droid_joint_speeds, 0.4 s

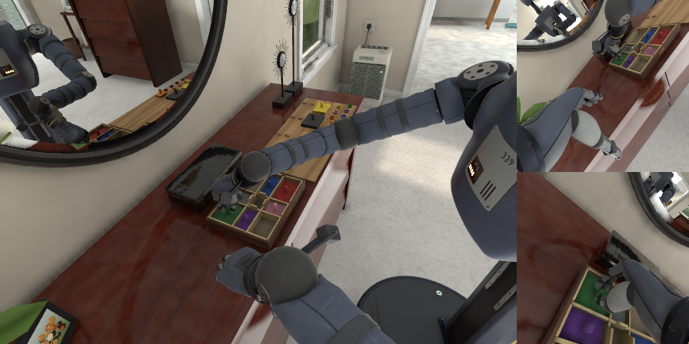R joints 61 9 -59 68 17 -85 67, 691 -67 831, 3 -2 -100, 93 -36 4, 9, tips 14 34 125, 24 57 126, 6 59 125, -10 43 57, -22 41 51. L joints 101 63 -101 109 -90 51 -173, 539 226 951, 0 0 -100, -77 64 0, 96, tips 15 12 123, 21 -106 124, 4 -106 125, -13 -107 122, -28 -104 102. Torso joints 628. Base. Camera 443 475 1461, 19 -73 -65, -98 -18 -9

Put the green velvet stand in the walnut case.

[0.01, 0.22, 0.11, 0.40, 0.09, -0.26, -0.06, 0.77, 0.000, -0.012, 0.000, 0.000, 0.021, 0.000, 0.000, 0.014, 0.001, 0.000, -0.002, 0.012, 0.001, -0.008, 0.007, 0.00, 0.00, 0.00, 0.00, 0.00, 0.00, 0.01, 0.00, 0.000, 0.000, 0.000, 0.000, 0.000, 0.000, 0.000, 0.000, 0.000, 0.000, 0.000, 0.000, 0.000, 0.000, 0.000, 0.000, 0.000, 0.000, 0.000]
